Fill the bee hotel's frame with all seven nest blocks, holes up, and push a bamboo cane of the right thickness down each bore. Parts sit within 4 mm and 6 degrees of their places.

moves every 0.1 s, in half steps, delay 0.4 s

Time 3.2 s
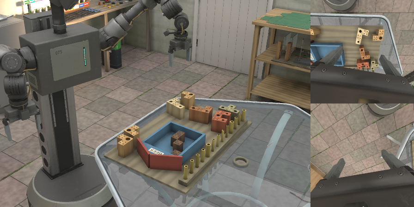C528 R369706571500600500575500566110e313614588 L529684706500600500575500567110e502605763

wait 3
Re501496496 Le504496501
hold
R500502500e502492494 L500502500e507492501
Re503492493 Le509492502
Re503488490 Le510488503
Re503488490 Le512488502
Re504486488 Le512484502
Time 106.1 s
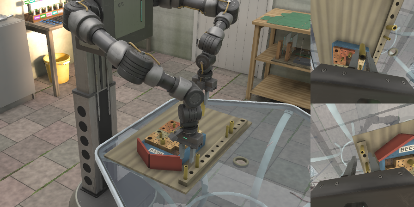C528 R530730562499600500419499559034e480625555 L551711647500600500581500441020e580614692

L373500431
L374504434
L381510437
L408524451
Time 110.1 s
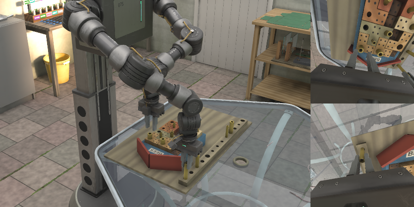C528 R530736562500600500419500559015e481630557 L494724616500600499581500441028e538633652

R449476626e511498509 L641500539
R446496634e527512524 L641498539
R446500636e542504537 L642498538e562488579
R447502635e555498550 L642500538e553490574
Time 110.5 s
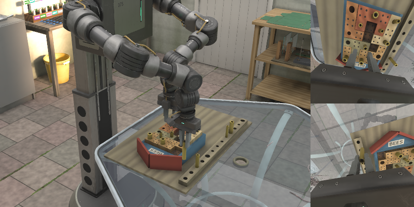C528 R527714570500600500419500559015e477616550 L518721623500600500581500441031e556626663

R447500635e562502560 L643502539
R449504633e569504577 L643504539
R449510623e569508587 L630510536
R461524592e550518572 L601526528
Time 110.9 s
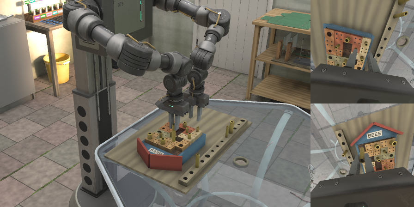C528 R516711596500600500419500559015e482617554 L546721630500600500581500441031e571622678

R474538561 L569542517
R489538527 L535542508
R495530509 L513532500
R498518499 L501520498
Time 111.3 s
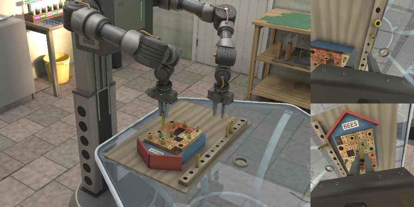C528 R506712622500600500419500559015e495617569 L575722638499600500581500441031e578620690

R500512500 L497512500
hold
hold
hold
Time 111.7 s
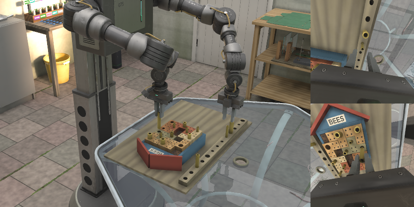C528 R503718630500600500419500559015e499623576 L584729641499600500581500441031e577625691

hold
hold
L500500500
R499500502 L500502500
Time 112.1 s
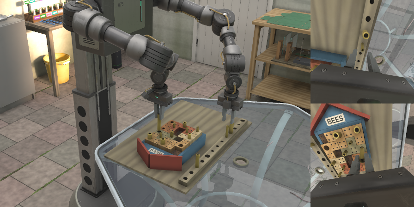C528 R503720630500600500419500559015e498625576 L584731641500600500581500441031e577626690

R500504500 L500508500
R500508500 L500512500
R500512500 L500516500
R500516500 L500518500
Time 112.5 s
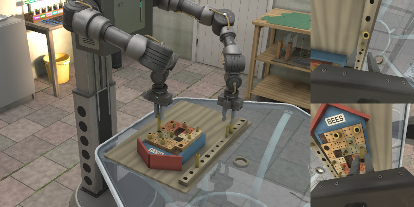C528 R503720630500600500419500559015e498625576 L584731641500600500581500441031e577626690

R500520500 L500520500
R498526499 L499520502
R498534499 L500520500
R500544500 L500520500
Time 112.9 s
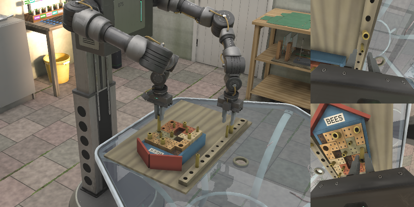C528 R503722630500600500419500559015e498626576 L584734641500600500581500441031e576627690

R500548500 L498520499
R500546500 L498518499
R500536500 L500516500
R499526502 L500510500
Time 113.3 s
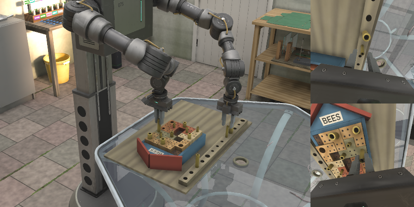C528 R503728630500600500419500559015e497630576 L584738641500600500581500441031e574630689

R500514500 L499508502
R500506500500500500510 L500504500500500500469
R500502500500500500508
hold
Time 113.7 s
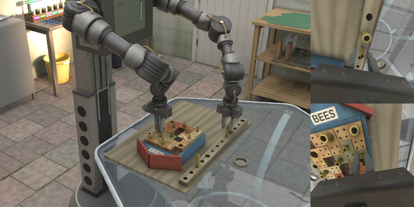C528 R503737630500600500419500559015e495637577 L584741641500600500581500441031e573633688

hold
R500498500
hold
R500480500 L500480500
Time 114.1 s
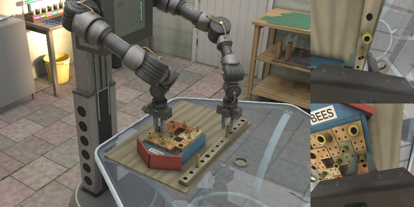C528 R503738630500600500419500559024e494638578 L584742641500600500581500441023e572634687

R499448502e513460493 L499448502
R503426497500500500511e517442488 L494410501
R509422489500500500500e515434484 L483380499
R528440466 L454378499
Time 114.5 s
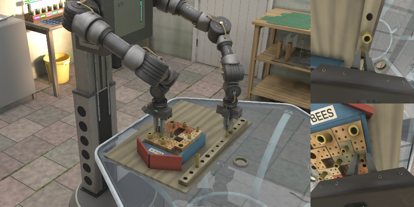C528 R503738630500600500419500559023e494638578 L584742641500600500581500441011e572634687

R554466433 L419396496e518432509
R577488405 L386430495e503458490
R587498393 L367466493e488486470
R592500387 L356490494
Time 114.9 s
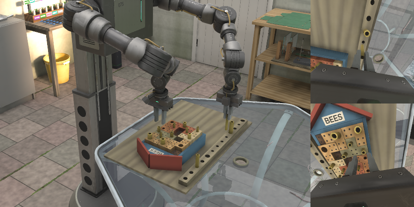C528 R504724629500600500419500559034e497628575 L582723641500600499581499441011e578623692

R592500389 L354500495
R592502392 L353500494e458506428
R588506394 L357500495e449498417
R574520408 L360502495e438504414
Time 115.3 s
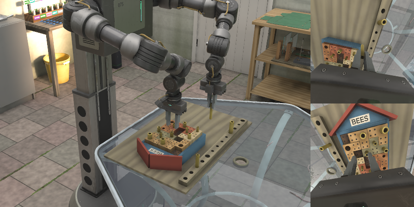C528 R519721610499600500419499559034e493620567 L559711639500600499581499441011e580614691

R553536435 L360506495e427512412
R530544466 L379518494e425510418
R512538489 L414532498e438518442
R504526498 L452540499500500500500
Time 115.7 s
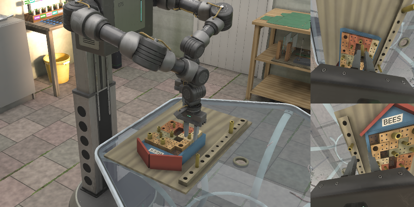C528 R536722591499600501419499559034e492618565 L534711638500600499581499441011e572615678

R500516503 L480534499
R500510503 L497524500
R502504501 L500514500
L500508500
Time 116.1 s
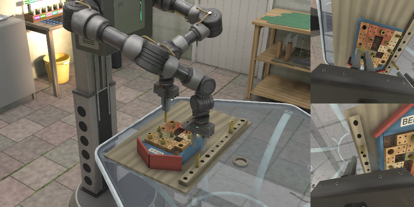C528 R543729582499600501419499559034e495623570 L509716637500600500581500441011e558618662

hold
hold
hold
hold
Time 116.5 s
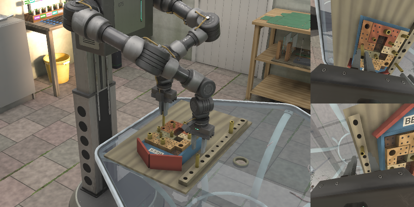C528 R543731582500600500419499559034e495625571 L507720637500600500581500441011e556622661

R500504500 L502502501
R499508502 L501506498
R499514502 L501510498
R499516502 L500514500
R500520500 L499518502
R500520500 L500522500
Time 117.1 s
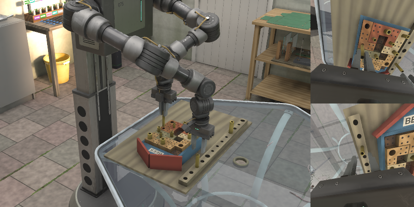C528 R543731582500600500419500559034e495625571 L507720637500600500581500441011e556623661

R500522500 L500530500
R500522500 L500538500
R500522500 L500548500
R500518500 L500550500
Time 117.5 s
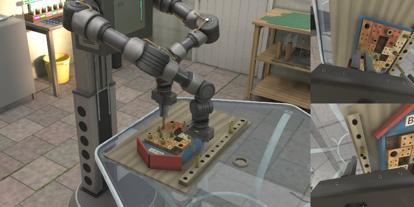C528 R543735582500600500419500559034e495628573 L508723637500600500581500441011e555625662

R500516500 L499542502
R500512500 L500530500
R500508500 L500518500
R500506500498500499466 L500510500499500502510
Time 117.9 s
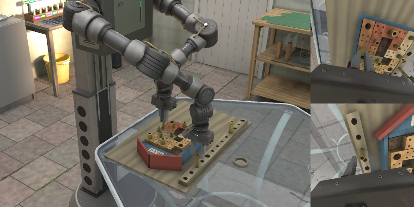C528 R543739582500600500419499559034e496631575 L508730637500600500581500441011e554631663

L500504500499500502508
hold
hold
hold
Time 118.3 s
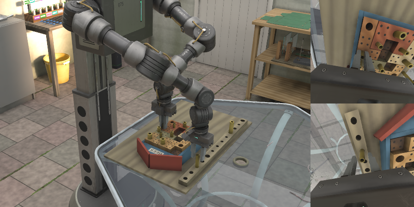C528 R543742582500600500419499559034e496633577 L508737637500600500581500441011e552636664

hold
L499494502
L499466502e505474491
R500494500 L502438501500500500520e511450486
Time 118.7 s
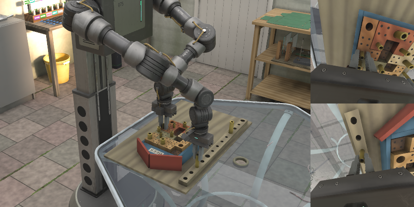C528 R543742582500600500419500559015e496634577 L508738637500600499581500441019e553636664

R500466500 L508422499
R500430500e498442465 L520428504
R498394509e494414454 L555450508
R491378524502500501500e492406455 L593474516
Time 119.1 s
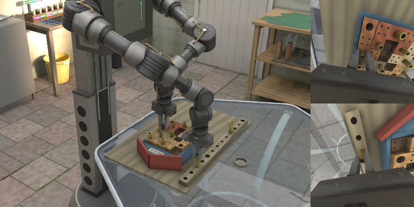C528 R543742582500600500419500559015e496634577 L507736637499600499581500441019e553635664

R481388559e494420469 L622492521
R470410591e502440488 L633498523
R460446617e514472511 L636500523
R454476630e521494528 L636500523
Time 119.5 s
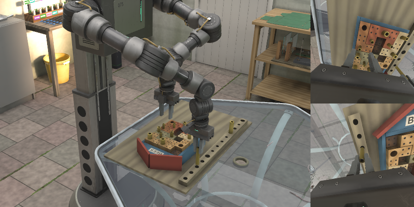C528 R543730582501600499419501559015e495624570 L512722638500600499581500441039e559623665

R452494636e529512544 L635498521
R452500636e534514556 L635500521
R453500634 L636500520
R453502634 L635502521501500498500
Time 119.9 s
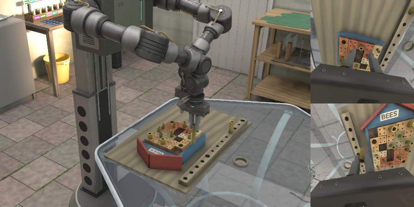C528 R538712598501600500419501559015e495611567 L538721642499600499581500441039e573618680

R454504633 L630506520
R457512623 L617516518
R466526593 L585532515
R479538558 L549540509
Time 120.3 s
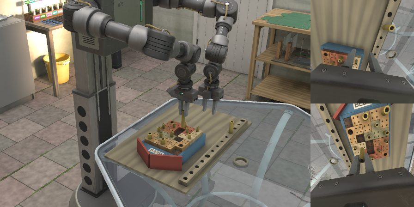C528 R528711624500600500419500559015e502614578 L565721646499600500581500441039e580614693

R490538525 L520538501
R495528509 L507528498
R498516499 L500516497
R497510500 L500510500
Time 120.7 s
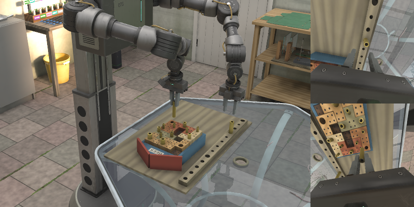C528 R520713649500600500419500559015e508620595 L588724650499600500581500441039e582615697

R500506500
hold
hold
R500498500
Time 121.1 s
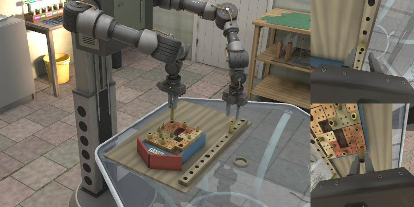C528 R519719652500600500419500559015e508625598 L591731650500600500581500441039e581620696

hold
hold
R500502500 L499504502
R501506498 L499510502
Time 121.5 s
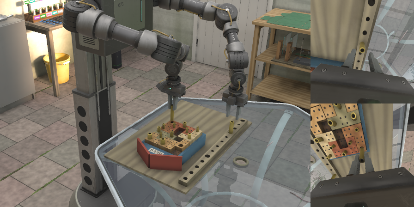C528 R519720652500600500419500559015e508626598 L591731651500600500581500441039e580621696

R501512498 L500514500
R500514500 L500516497e494520501
R500518500 L498518499
R500522500 L499522502
R500530500e498514506 L500522500
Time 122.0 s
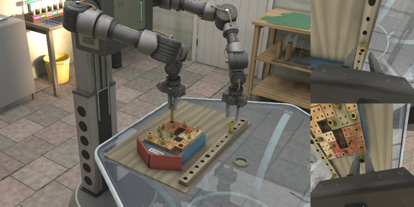C528 R519721652500600500419500559015e508626598 L591732651500600500581500441039e580621696

R499538502 L500522500
R499546502 L500520500
R498550499e485544506 L500518500
R500542500e483544502 L500516500
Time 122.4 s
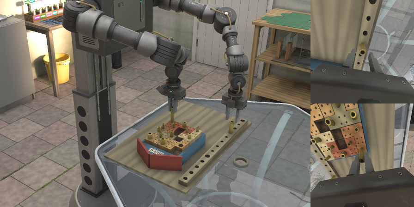C528 R519724652500600500419500559015e507629599 L591736651500600500581500441039e579625696

R498532499e484536500 L500512500
R500518500e492522501 L498508499
R500508500500500500510 L498504499498500499461
R500502500500500500508
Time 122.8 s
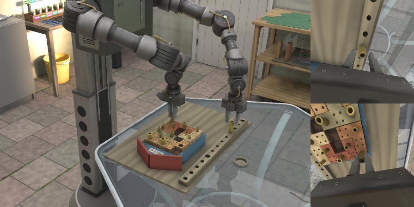C528 R519733652500600500419500559015e506634600 L591740651500600500581500441039e578629694

R500500500 L502500501500500500500
hold
R500494500 L500494500
R498466499 L498468499
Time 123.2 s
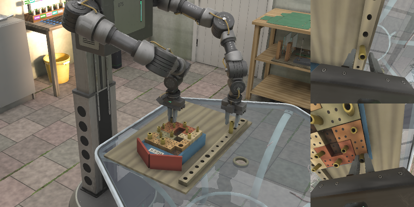C528 R519738652500600500419500559015e503640601 L591742651500600500581500441037e577630694

R498434499500500500513 L498434499
R498410496 L496398499
R496408486e519422477 L488380496e528410523
R483426451e507418449 L468384476e514416501
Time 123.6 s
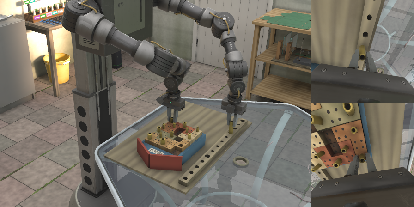C528 R519737652500600500419500559023e503640601 L591742651500600500581500441020e577630694

R472454411e485438416 L438408455e496438476
R463480380 L412446434e482468449
R462494366 L396474421
R459500364 L390494416
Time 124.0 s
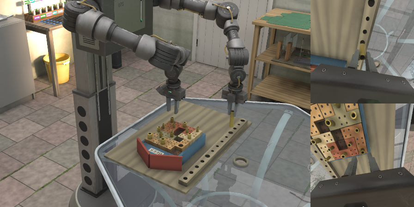C528 R519722651500600500419500559036e506629596 L590724650501600499581499441020e582617699

R459500366 L390498416
R460500368 L389500418
R462500369 L389500421e437512413
R462500369 L391500419e428508411
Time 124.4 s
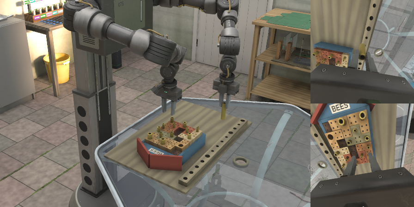C528 R512716630500600500419500559036e500620577 L575711639500600500581500441020e580609690

R463502375 L392500418
R468502397 L393506419
R477504427 L401514428
R488504454 L428526446
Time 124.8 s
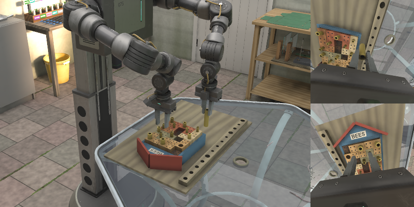C528 R505716603500600500419500559036e482617554 L553711622500600500581500441020e569612673

R493506474 L458536469
R499506489 L484536487
R500508497 L495528496
L500516500
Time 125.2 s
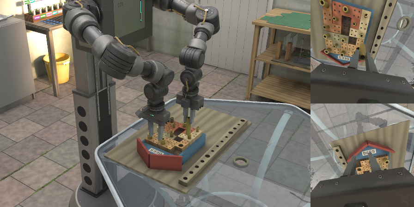C528 R499716583500600501419500559036e466615542 L534712607500600500581500441020e552615656

L499510502
hold
L500502500
R502500501
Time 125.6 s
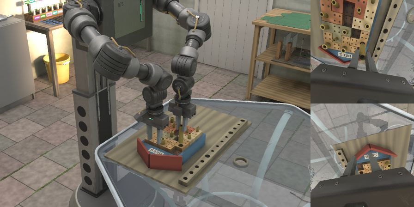C528 R497718578500600500419500559036e463615540 L526719601500600500581500441020e544621652

hold
hold
L502502501
L502506501
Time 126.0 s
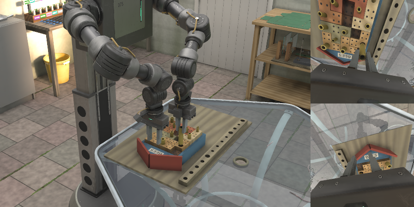C528 R497718578500600500419500559036e463615540 L526720601500600500581500441020e544622652

L502510501
L500512500
L500516500
L500522500
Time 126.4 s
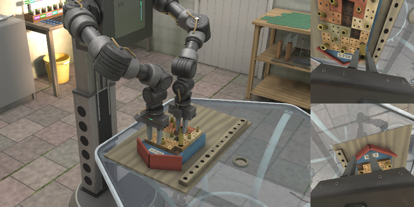C528 R497718578500600500419500559036e463615540 L526721601500600500581500441020e544622652

L500532500
L500540500
L500546500
L500548500
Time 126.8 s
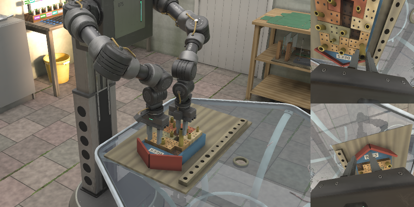C528 R497718578500600500419500559036e463615540 L526723601500600500581500441020e543624652

L500542500
L500530500
L500518500e492522507
L500508500e496516505
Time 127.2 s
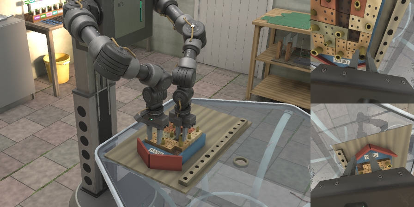C528 R497718578500600500419500559036e463615540 L526732601500600500581500441020e540629652

Le499510504
L502502501
hold
hold
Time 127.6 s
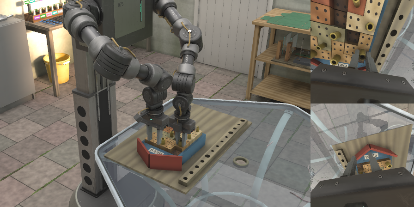C528 R497718578500600500419500559036e463615540 L526737601500600500581500441020e536634652

L502502501500500500510
L502502501500500500508
hold
hold
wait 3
